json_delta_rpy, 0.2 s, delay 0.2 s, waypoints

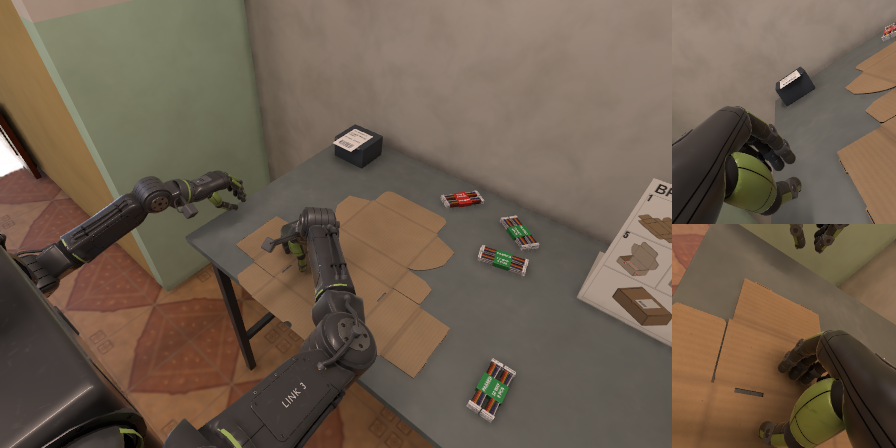R 542 130 18, -1 -1 -100, 34 94 -1, 55, tips 15 12 125, 21 82 125, 4 82 125, -12 83 122, -27 85 109. L 546 343 80, 47 -11 -88, -88 0 -47, 14, tips 15 -33 124, 21 -61 125, 4 -62 125, -12 -62 122, -28 -64 109. Base. Camera 118 -364 759, 55 47 -70, 65 -76 0

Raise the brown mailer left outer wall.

{"right": {"position": {"x": -1.3, "y": -0.9, "z": -13.3}, "rotation": {"roll": -0.1, "pitch": 0.0, "yaw": 0.0}, "grip": 0.58, "thumb": {"thumb_x": -0.2, "thumb_y": -0.7, "thumb_z": -0.4}, "index": {"index_x": 0.0, "index_y": 0.7, "index_z": 0.1}, "middle": {"middle_x": 0.0, "middle_y": 0.7, "middle_z": 0.3}, "ring": {"ring_x": 0.0, "ring_y": -0.2, "ring_z": 0.0}, "little": {"little_x": 0.0, "little_y": -0.2, "little_z": 0.3}}, "left": {"position": {"x": -0.6, "y": -0.3, "z": 0.6}, "grip": 0.15, "thumb": {"thumb_x": 0.1, "thumb_y": 0.3, "thumb_z": 0.1}, "index": {"index_x": 0.0, "index_y": -0.1, "index_z": 0.0}, "middle": {"middle_x": 0.0, "middle_y": -0.1, "middle_z": 0.0}, "ring": {"ring_x": 0.0, "ring_y": 0.1, "ring_z": 0.0}, "little": {"little_x": 0.1, "little_y": 0.0, "little_z": 0.0}}, "base": {"forward": 0.1, "left": -0.3, "turn_left": 0.0}}
